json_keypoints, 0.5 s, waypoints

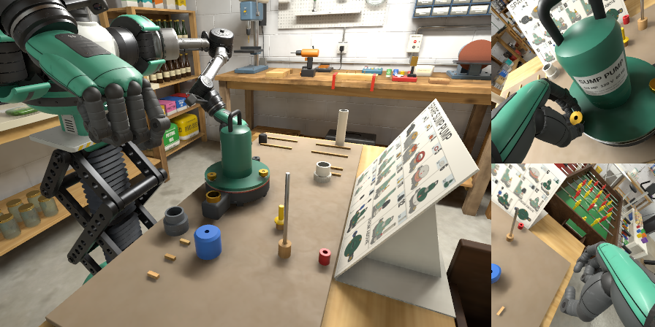R 535 -359 1125, 0 1 -100, 100 7 0, 14, tips 18 26 107, 17 68 108, 7 43 74, -10 41 66, -22 39 60. L 435 114 913, 9 -13 -99, -99 -9 -8, 16, tips 15 -30 124, 23 -61 125, 7 -60 124, -10 -41 58, -22 -41 53. Base. Camera 793 -582 1254, -38 82 -43, 91 41 -3
{"right": {"points": [535.0, -359.7, 1245.0, 517.8, -360.0, 1125.1, 551.8, -357.6, 1125.0], "thumb": [17.6, 26.4, 106.6], "index": [17.5, 67.7, 107.9], "middle": [6.5, 43.3, 74.5], "ring": [-10.0, 40.6, 65.9], "little": [-21.7, 38.7, 59.7]}, "left": {"points": [424.5, 129.9, 1031.4, 417.7, 112.4, 911.5, 453.1, 115.7, 914.3], "thumb": [14.7, -30.0, 124.3], "index": [22.8, -61.3, 125.3], "middle": [6.6, -60.0, 124.0], "ring": [-10.1, -40.9, 57.6], "little": [-21.6, -41.0, 52.5]}, "base": [0.0, 0.0, 0.000]}

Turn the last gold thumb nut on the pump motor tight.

{"right": {"points": [535.6, -360.4, 1244.3, 518.2, -360.8, 1124.3, 552.4, -358.3, 1124.3], "thumb": [17.6, 26.5, 106.6], "index": [17.6, 67.5, 107.9], "middle": [6.5, 43.3, 73.7], "ring": [-10.0, 40.4, 65.5], "little": [-21.5, 38.6, 59.7]}, "left": {"points": [429.6, 133.2, 1032.7, 426.1, 115.1, 913.7, 446.0, 110.6, 915.6], "thumb": [18.7, -58.6, 113.0], "index": [20.9, -47.1, 120.1], "middle": [6.0, -50.1, 119.2], "ring": [-10.4, -41.3, 57.0], "little": [-21.4, -41.4, 51.2]}, "base": [0.1, -0.2, 0.000]}
